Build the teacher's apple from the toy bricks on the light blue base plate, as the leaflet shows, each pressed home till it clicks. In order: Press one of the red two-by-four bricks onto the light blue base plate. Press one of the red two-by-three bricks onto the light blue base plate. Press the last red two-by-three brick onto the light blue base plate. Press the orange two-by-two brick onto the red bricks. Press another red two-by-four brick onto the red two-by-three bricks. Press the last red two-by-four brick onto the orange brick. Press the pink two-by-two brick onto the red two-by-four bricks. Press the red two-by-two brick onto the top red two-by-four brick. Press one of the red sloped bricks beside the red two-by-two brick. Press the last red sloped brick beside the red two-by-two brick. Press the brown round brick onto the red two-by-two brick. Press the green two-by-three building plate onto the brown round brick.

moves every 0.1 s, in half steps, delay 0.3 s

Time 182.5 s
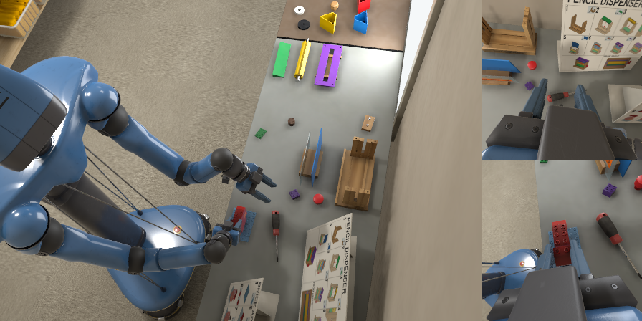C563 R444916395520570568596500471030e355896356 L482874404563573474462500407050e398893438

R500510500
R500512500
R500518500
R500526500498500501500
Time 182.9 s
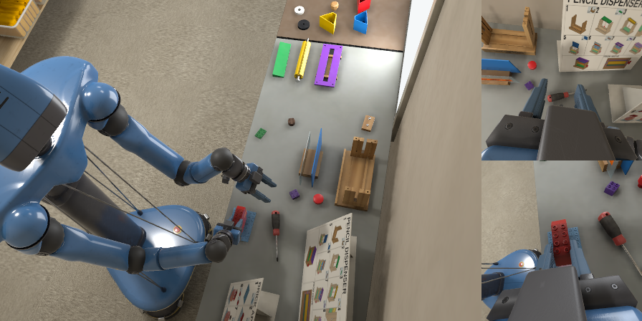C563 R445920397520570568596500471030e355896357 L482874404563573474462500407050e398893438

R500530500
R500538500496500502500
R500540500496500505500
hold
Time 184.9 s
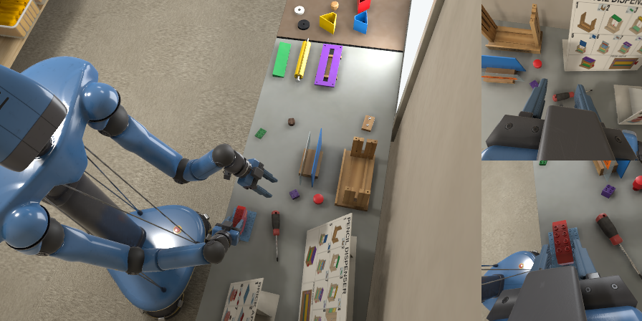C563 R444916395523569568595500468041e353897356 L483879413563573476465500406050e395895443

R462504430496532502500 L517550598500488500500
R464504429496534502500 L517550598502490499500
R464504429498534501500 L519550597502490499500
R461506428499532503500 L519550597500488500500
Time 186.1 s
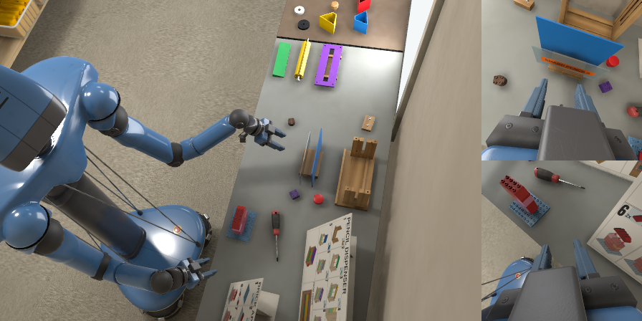C563 R421917352558573536554500416041e318907355 L495911476568573491488500401050e384901464

L518548595500490500500
L515542587502490499500
L513536575502492499500
L509528554500494500500
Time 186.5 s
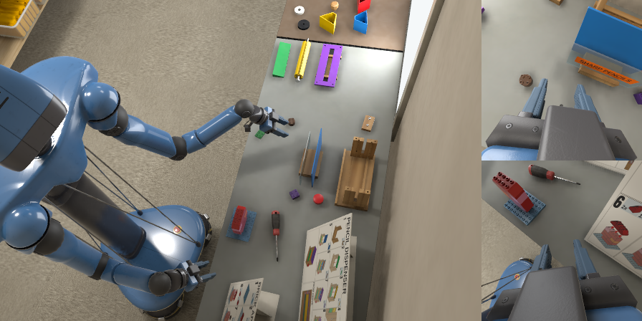C563 R420919351559573535551500414041e317907355 L499922498568574497497499400050e387899471

L505518538500494500500
L503508521
hold
hold
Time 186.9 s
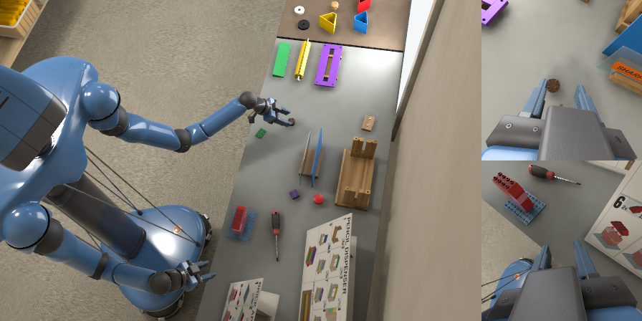C563 R420919351558573535552500414041e317907355 L502931514568574501502499400050e392896477

hold
hold
hold
L501500497
hold
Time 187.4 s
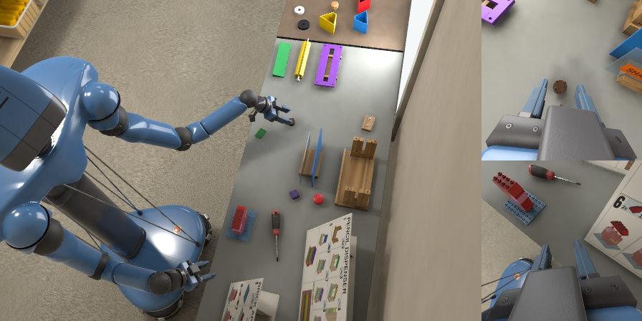C563 R420919351558573535552500414041e317907355 L502932517568573502504500400050e392895478

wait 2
L505508502500500500493
L511520503
L515530503
L517534502
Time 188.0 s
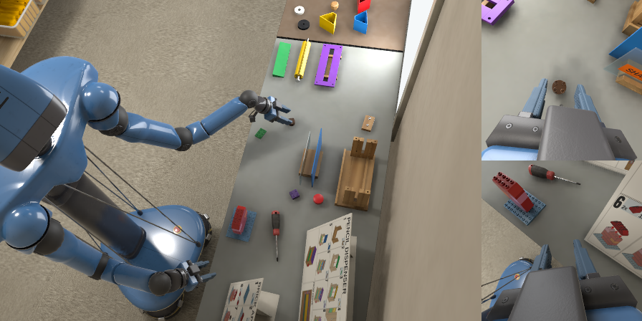C563 R420919351558573535552500414041e317907355 L502932517568574502504500400050e392895478

L513534500
L506528499
L503514501
hold
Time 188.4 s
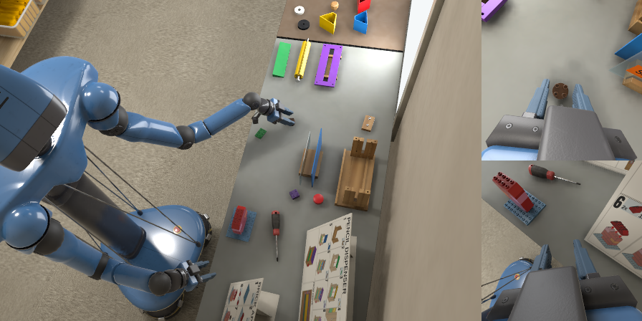C563 R420919351558573535552500414041e317907355 L506938517568574502504500400043e395893479

hold
L498500501502500499460
L500500500502500499460
L500500500500500500460
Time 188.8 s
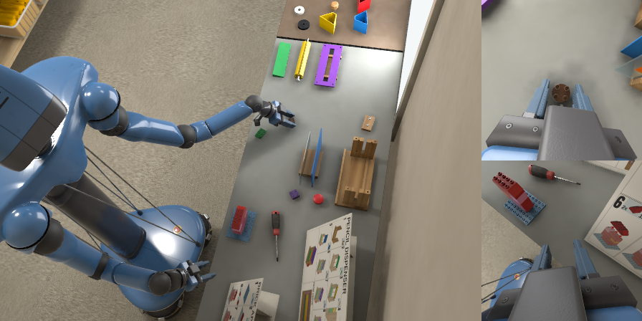C563 R420919351558573535552500414041e317907355 L507942517568573502504500400043e396893479

L500498500
hold
L500498500500500500469
L499496498
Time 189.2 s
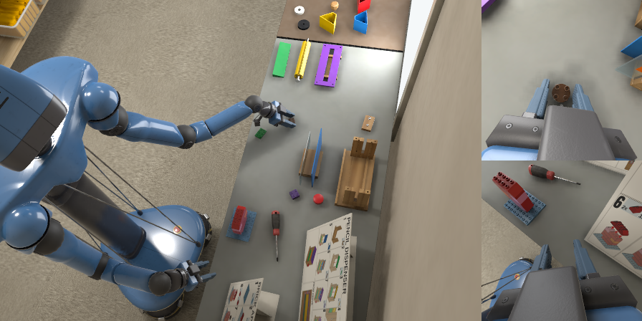C563 R420919351558573535552500414041e317907355 L507942517568573503504500400043e396893479

L493484488
L486470474500502500500
L475460450500504500500
L465458428500506500500
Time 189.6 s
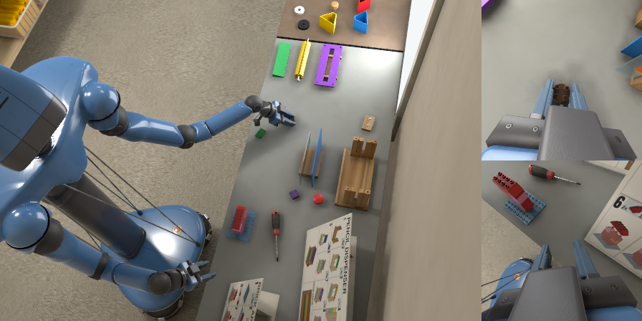C563 R420919351558573535552500414041e317907355 L507942517568573503504500400030e396893479

L459460415500508500500
L455464408500508500500
L454468407500508500500
L453472405498510501500
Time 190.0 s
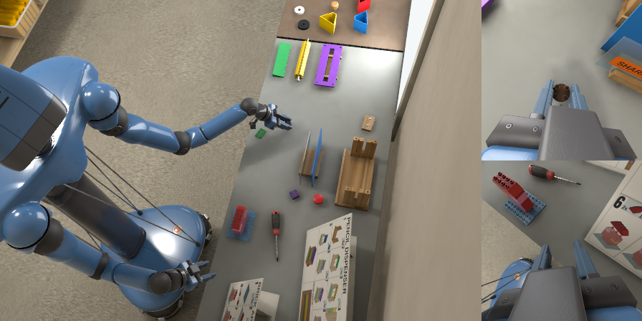C563 R420919351558573535552500414041e317907355 L501934507568573501501500400030e389898473

L453474405498510501500
L453474405500508500500
L453474405500508500500
L453474405498508501500
